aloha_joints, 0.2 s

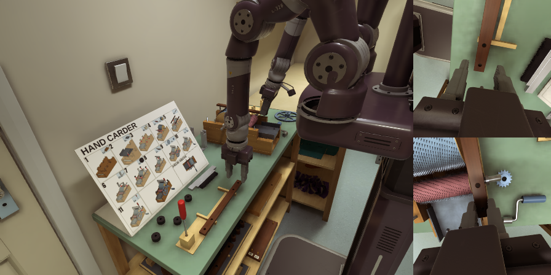R joints 8 -8 89 81 -127 -4 114, 369 -218 143, 25 3 -97, 9 -100 0, 20. L joints -5 18 83 76 -10 2 108, 308 170 56, 1 0 -100, 100 6 1, 45. Torso joints 819. Base. Camera -5 752 581, 52 -70 -48, -82 -56 -7
[-0.079, 0.315, 1.451, 1.330, -0.172, 0.034, 1.878, 0.48, 0.137, -0.133, 1.558, 1.420, -2.211, -0.075, 1.991, 0.21, 0.819, 0.000, 0.000, 0.000]

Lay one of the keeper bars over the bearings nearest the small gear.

[-0.079, 0.316, 1.451, 1.330, -0.172, 0.034, 1.878, 0.48, 0.139, -0.134, 1.578, 1.399, -2.207, -0.076, 1.985, 0.00, 0.819, 0.000, 0.000, 0.000]
